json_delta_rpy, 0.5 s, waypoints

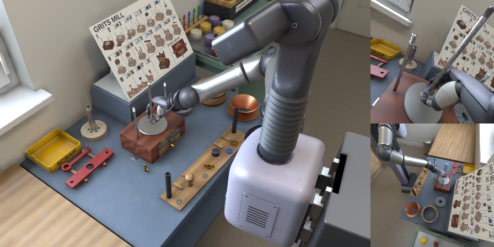R 537 -333 892, 32 25 -91, 86 -47 17, 18, tips 13 23 104, 20 53 106, 5 54 104, -9 36 47. Base. Camera -7 499 1795, 32 -65 -69, -90 -44 -1

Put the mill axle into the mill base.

{"arm": {"position": {"x": 9.0, "y": -17.0, "z": -13.6}, "rotation": {"roll": 0.2, "pitch": -0.5, "yaw": 3.7}, "grip": 0.04, "thumb": {"thumb_x": 1.9, "thumb_y": 20.1, "thumb_z": -6.6}, "index": {"index_x": -1.8, "index_y": -12.0, "index_z": -4.0}, "middle": {"middle_x": 0.4, "middle_y": -8.6, "middle_z": -3.6}, "ring": {"ring_x": 0.0, "ring_y": -0.4, "ring_z": 0.3}}}
